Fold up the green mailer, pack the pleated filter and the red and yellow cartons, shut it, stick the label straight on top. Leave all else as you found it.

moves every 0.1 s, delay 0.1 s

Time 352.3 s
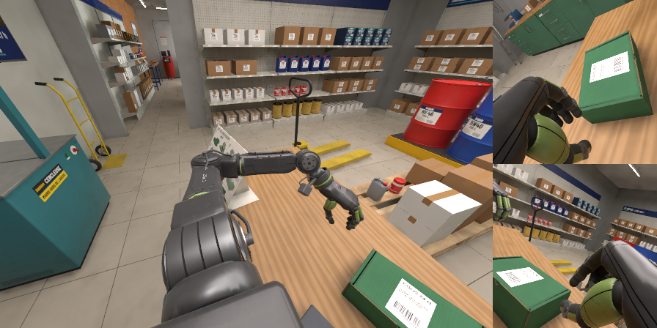C534 R622609228492573568535438570010t515529625i515565625m507543574r490540566l478539559e566608129 L577609333517598491414519548031t515476624i521430625m504430625r487429622l473428609e475574354 E572534

hold
hold
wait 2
L491489509501496503500t500504500i500496500m500496500r500496500l500496500
L484479518502491505500t500511500i500490500m500490500r500490500l500491500e486467503
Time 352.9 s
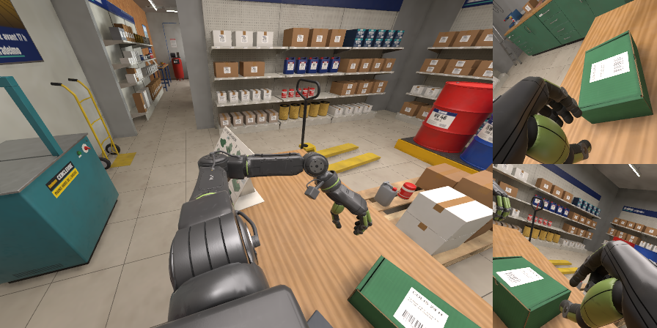C534 R622609223495573569538438568010t515529625i515565625m507543574r490540566l478539559e562608127 L581610331516598490416519551031t515476624i521430625m504430625r487429622l473428609e480575355 E574533

L481473523503490507500e487484500
L476472526503489508500l500494500
L473470532504487509500l500497500
L471470534505487510500
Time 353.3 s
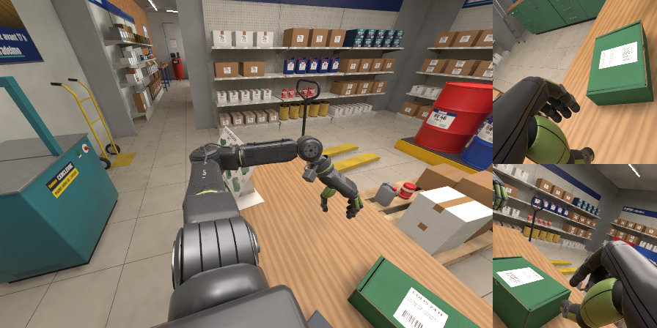C534 R622609223495572569538438568010t515529625i515565625m507543574r490540566l478539559e562608127 L573600341508600495408510539051t515486624i521420625m504420625r487420622l473419609e475570355 E574533

L471469534505487510500
L472470533504487510500
L471470534504487511500
L471473535504488510500
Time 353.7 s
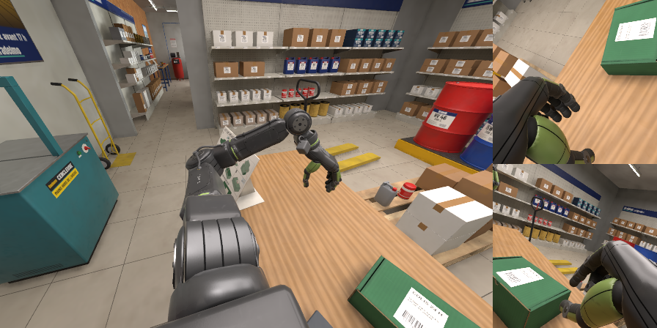C534 R622609223495573569538438568010t515529625i515565625m507543574r490540566l478539559e562608127 L560587356495600501402495520052t515487624i521420625m504420625r487419622l473417609e473571354 E574533

L470477537504488510500
L469483539504488510500
L469488541504488509500
L469495542504489508500
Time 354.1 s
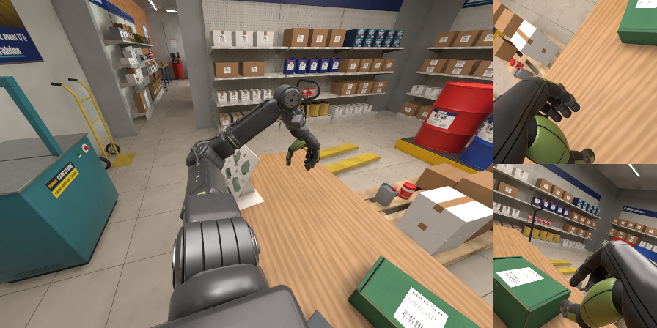C534 R622609223495573569538438568010t515529625i515565625m507543574r490540566l478539559e562608127 L549579370482598503402482503052t515487624i521420625m504420625r487419622l473417609e474567355 E574533

L470502543504491508500
L471506543504492508500
L470508543503491507500e497494500
L470509543503491507500
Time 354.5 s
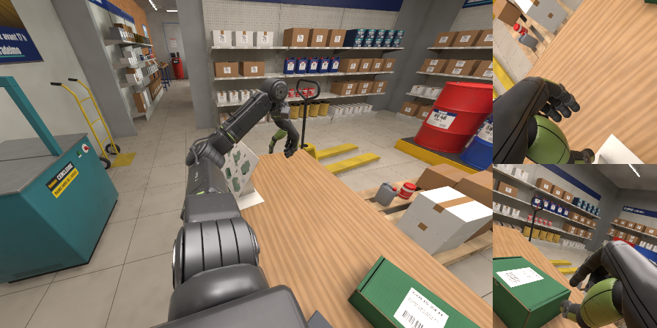C534 R622609223495573569538438568010t515529625i515565625m507543574r490540566l478539559e563608127 L536578388470595504405471487052t515487624i521420625m504420625r487419622l473417609e474566355 E574533

L470509543504492507500
L471509542504492507500
L471510543503492507500
L471510543503492507500
